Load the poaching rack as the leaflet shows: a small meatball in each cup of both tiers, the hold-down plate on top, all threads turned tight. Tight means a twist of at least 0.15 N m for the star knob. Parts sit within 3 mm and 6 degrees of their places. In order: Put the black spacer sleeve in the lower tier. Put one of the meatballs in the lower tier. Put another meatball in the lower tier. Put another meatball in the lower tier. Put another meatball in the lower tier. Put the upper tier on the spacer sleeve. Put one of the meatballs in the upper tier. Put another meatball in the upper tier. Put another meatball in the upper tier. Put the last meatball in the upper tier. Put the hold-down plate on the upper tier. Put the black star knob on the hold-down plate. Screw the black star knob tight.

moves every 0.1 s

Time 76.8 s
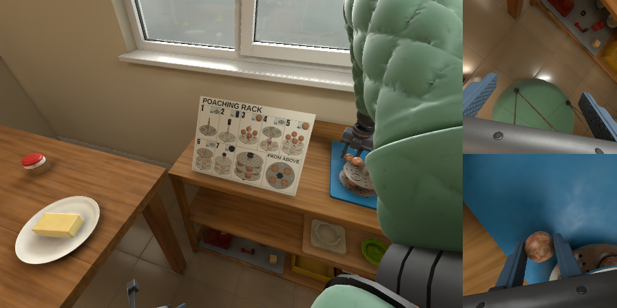C542 R622648402500600500581500441035e558489371 L450687279512593535597482513110e458669139

R496459495500502500500
R491449491500504500500
R482448483500509500500
R475454473500514500500
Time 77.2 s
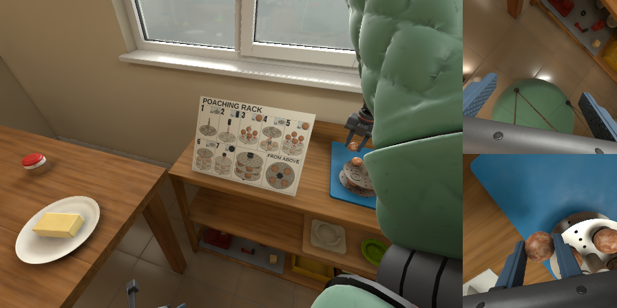C542 R617629397500600501575500434035e548476364 L450687279512593535597482513110e459669139

R474469461500519500500
R478484450499523501500e479481483
R491500446499523501500e499489491
R504509451500520501500
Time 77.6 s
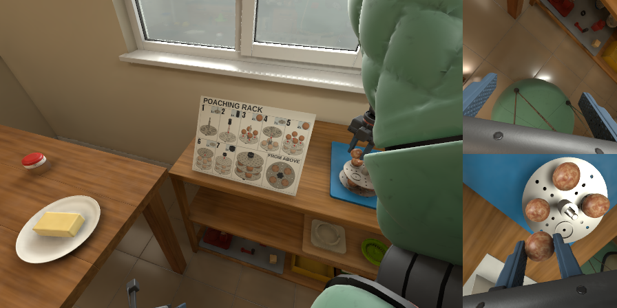C542 R610623380500600500554500416035e541466356 L451686280513593535597482513110e460669140

R507513462500515500500
R505510478499508500500
R501505489
R499500495500501500500
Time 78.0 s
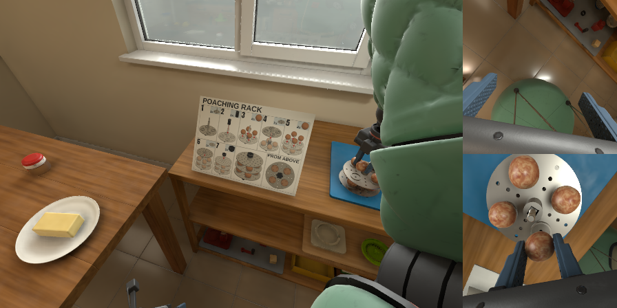C542 R612628369499600500541500409035e547466357 L450686280512593535597482513110e459669140

hold
hold
hold
hold
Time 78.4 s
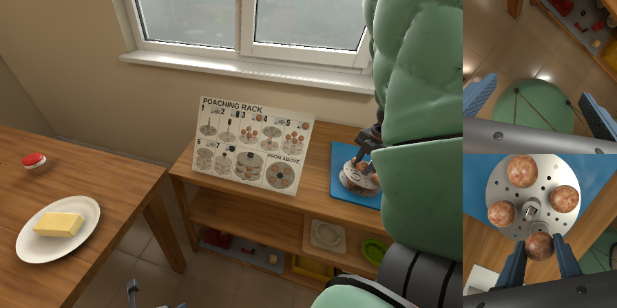C542 R612628369499600500541500409035e548466356 L450686280512593535597482513110e459669140

R499505500
R498511499500500499500
R499514499
R500513499
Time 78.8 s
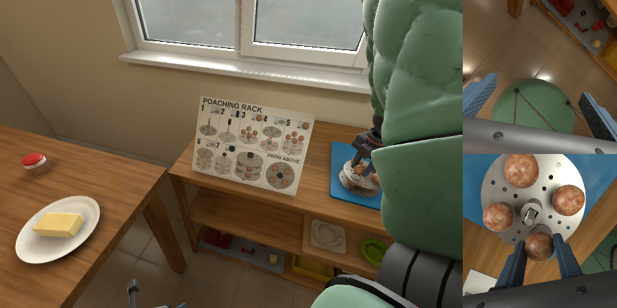C542 R612633369500600500541500409035e550468358 L450686280512593535597482513110e459669140

R500512498
R499509498500500500512
R499504498
R499500499
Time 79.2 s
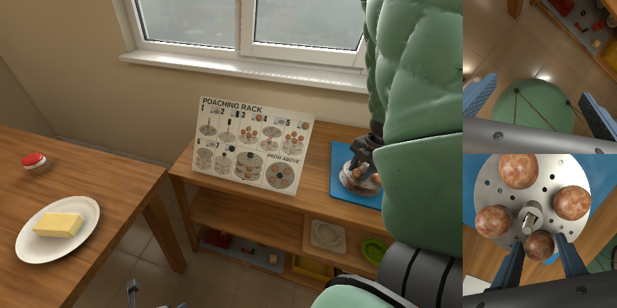C542 R612637369500600499541499409048e553470360 L450686279512593535597482513110e459669140

hold
hold
hold
R502488499501500500497
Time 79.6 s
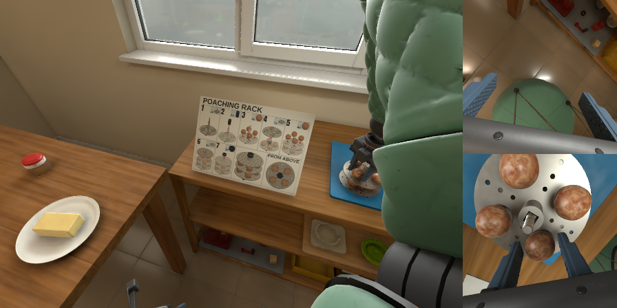C542 R612637369500600500541500409047e553471360 L450686280512593535597482513110e459669140

R507478502
R521472511500502500500
R536473519500503500500
R549478522500504500500
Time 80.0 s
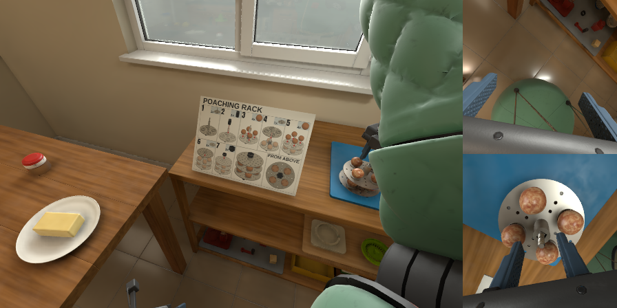C542 R620627374500600500539500408044e549469360 L450686280513593535597482513110e459669140

R557484519500505500500
R559494511500505500500
R561502503500505499500e541520512
R561508497501505499500e547523511
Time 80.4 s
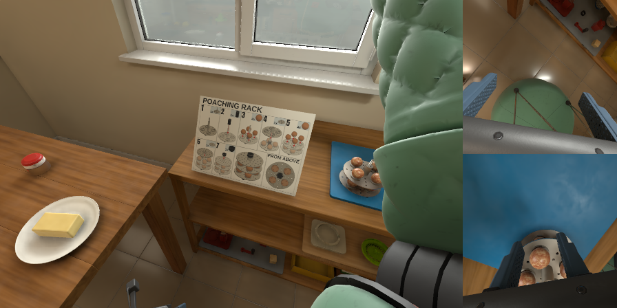C542 R648625379500600499531500405044e561476364 L450686279512593535597482513110e459669139

R561510495501505500500e548525510
R561512495501505500500e549529509
R560512496500505499500e547529507
R560513496500505499500e547531505
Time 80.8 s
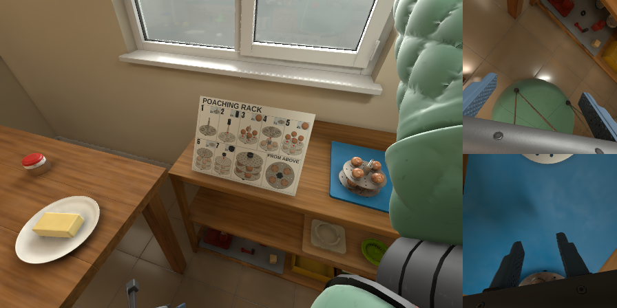C542 R674631378500600499524500403044e581487367 L450687279512593535597482513110e458669140

R562513495501505499500e548533503
R561513495501505500500e547535501
R560512495501505499500
R557511495501505499500
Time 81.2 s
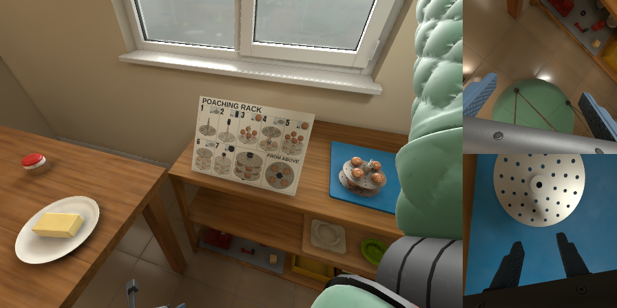C542 R699637376500600500517500401044e600500367 L450686279512593535597482513110e458669139

R552511495500504499500
R538511497500503500500
R522510498
R509504499501501499500
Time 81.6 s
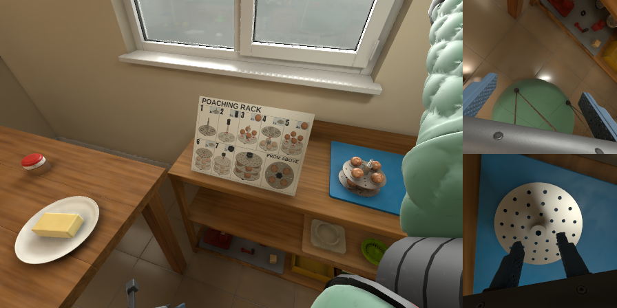C542 R714642375499600500513500401044e612510365 L449686279512593535597482513110e457669140

hold
R499497499
hold
R500500499
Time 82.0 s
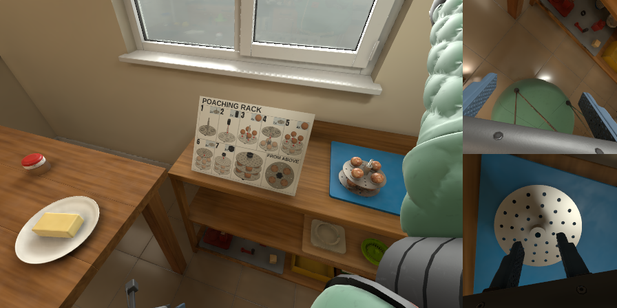C542 R714642375500600500513500401044e614510365 L450687280512593535597482513110e458669140

R499506500
R498511501
R498515501
R499517500
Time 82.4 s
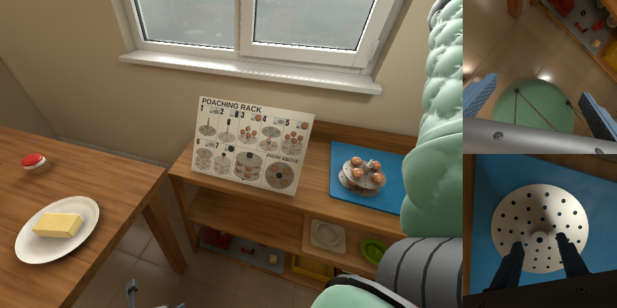C542 R714647376500600500513500401044e614513365 L449686280512593535597482513110e458669140

R499515499
R500510498
R499505499
hold
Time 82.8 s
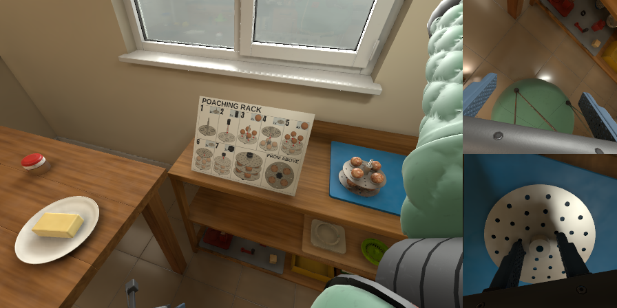C542 R714653376500600500513500401044e616517365 L449686279512593535597482513110e457669140

hold
R499497499500500500460
R500497499500500500460
R500498499500500500460
R500498498500500500470
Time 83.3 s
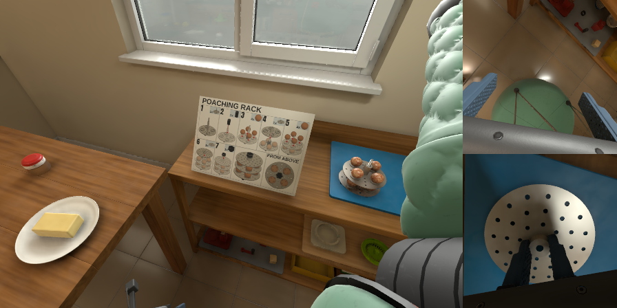C542 R714652376500600500513500401024e616517365 L449686279512593535597482513110e458669140

hold
hold
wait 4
R498488499
R495478499
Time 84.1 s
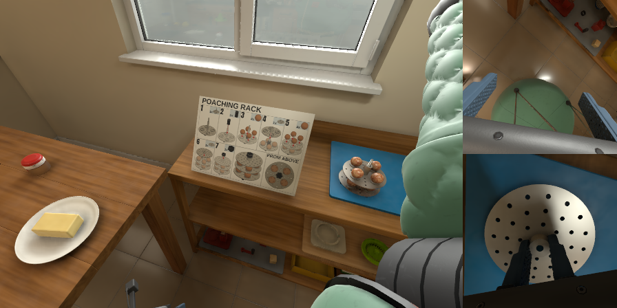C542 R713650376500600500513500401024e615516365 L449686279512593535597482513110e457669139

R481469499
R465466498500501500500
R452465498500502500500
R446469498
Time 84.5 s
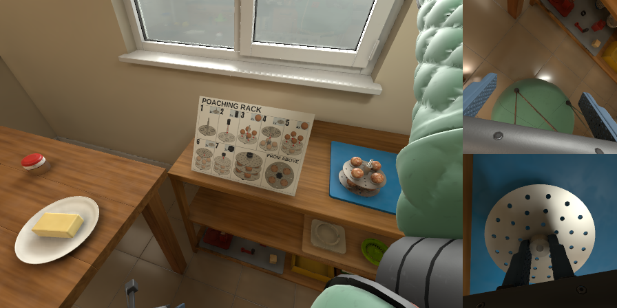C542 R698638375500600500511500401024e603503367 L449687279512593535597482513110e457669139

R444472498500501500500e458470503
R444472498500501500500e456470501
R445472497500502501500e455473500
R444471497e452475499
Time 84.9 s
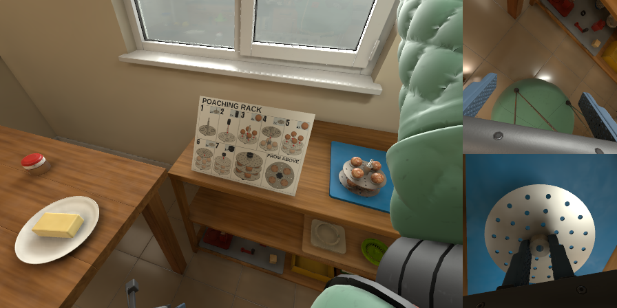C542 R675627375500600501509501400024e584489367 L450686279512593535597482513110e458669139

R444472497e450476497
R444472498499501500500e449477495
R444472498499502500500e448479493
R444474498e447481492
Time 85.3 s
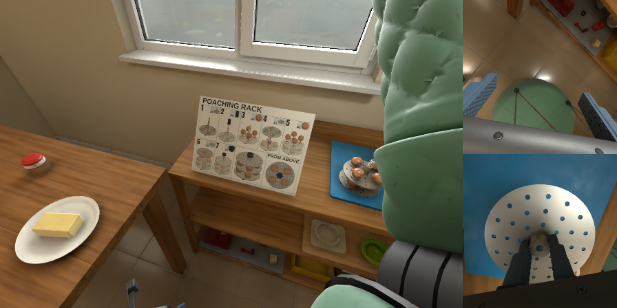C542 R653616374500600500507500400024e563477364 L450686279512593535597482513110e458669140

R442481497500501501500
R441490497500502500500
R445502498
R452511498
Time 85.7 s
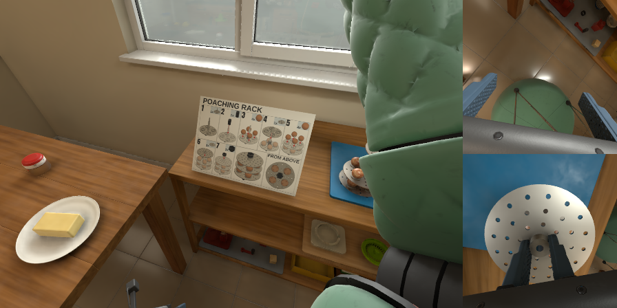C542 R630615374501600500505500400024e542471360 L450687280512593535597482513110e459669140

R466513498500501501500
R480511498
R491505498
hold
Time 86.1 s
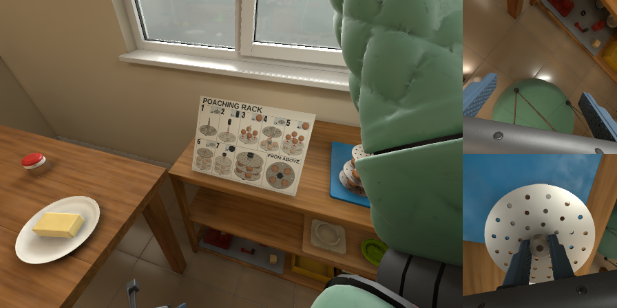C542 R622619374500600500504500400024e537472360 L451686279512593535597482513110e459669139

hold
hold
hold
R500498499
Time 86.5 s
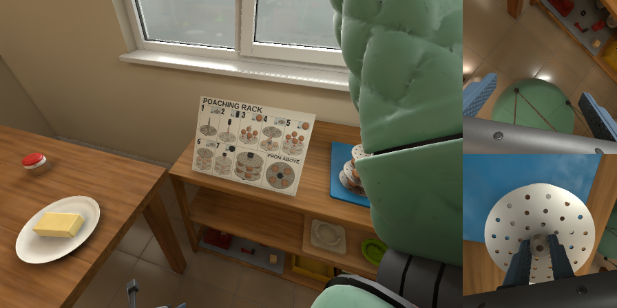C542 R622619374500600500504500400024e537472360 L450686279512593535597482513110e459669140

R500499499500499500500
R499500498
R499501498
R499502498
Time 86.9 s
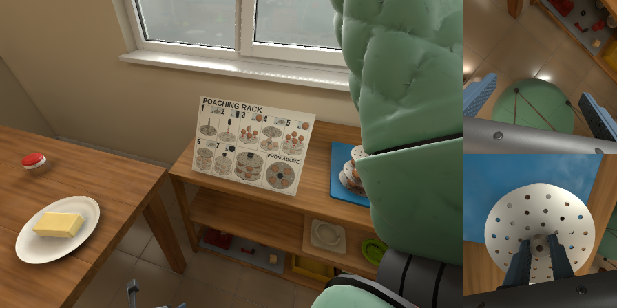C542 R622621374500600500505500400024e537473361 L450686279512593535597482513110e459669140

R499502499
R500503499
R500503499
Re504502502
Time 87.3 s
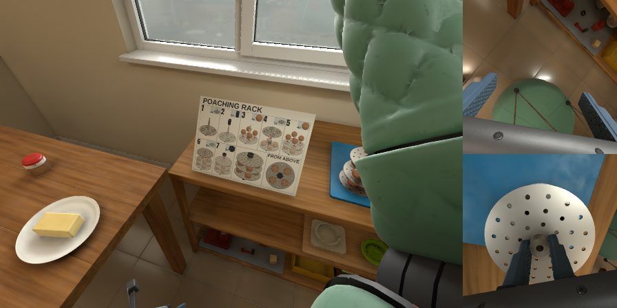C542 R622623374500600500505500400024e538474362 L450686279512593535597482513110e459669140

R499499499
hold
hold
hold
R500503499
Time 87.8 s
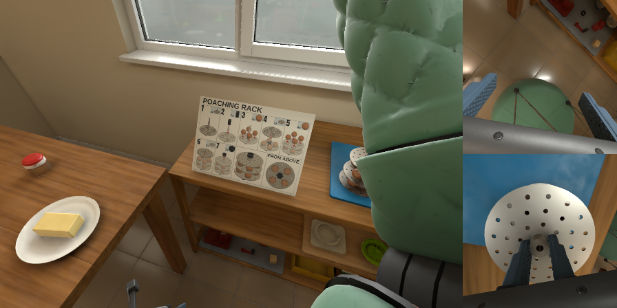C542 R622623374500600500505500400024e539474362 L450687279512593535597482513110e459669140

R500508498
R500510499
R499509499500500500514
hold
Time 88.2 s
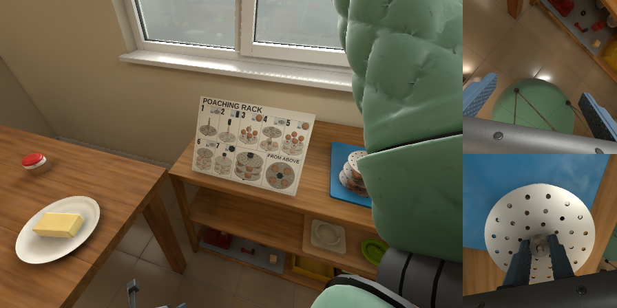C542 R622628374500600500505500400024e542476364 L450687279512593535597482513110e459669140

hold
hold
hold
R500499498
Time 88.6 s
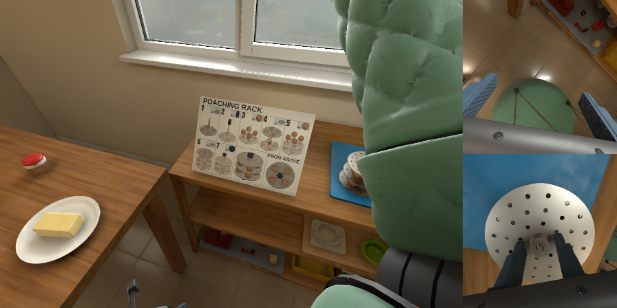C542 R622628374500600500505500400038e542476364 L450687279512593535597482513110e459669140

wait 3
R499498499
hold
R499498499
hold
hold
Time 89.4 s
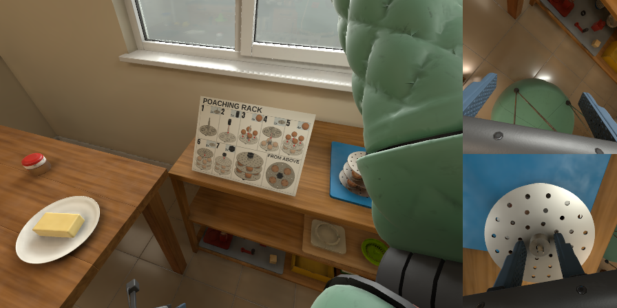C542 R622628374500600500505500400038e542476364 L450687279512593535597482513110e459669140

R502488497501499500500
R507481494501497500514
R524484486500490500500
R541495479500483500500
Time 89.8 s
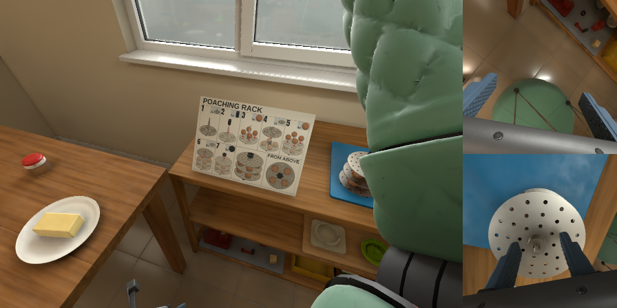C542 R626623371500600500512500401052e545473362 L451687279513593535597482513110e459669140

R553501474500478500500e562494496
R556502472500476500500e565494492
R556501471500476499500e564496489
R554501471500477499500
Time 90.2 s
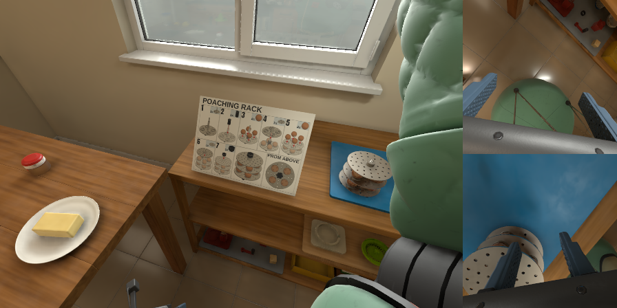C542 R649625360500600500544500410052e572469358 L450686279512593535597482513110e458669140

R551503472500477499500
R552507473500477499500
R554512472500477500500
R554515472500477500500
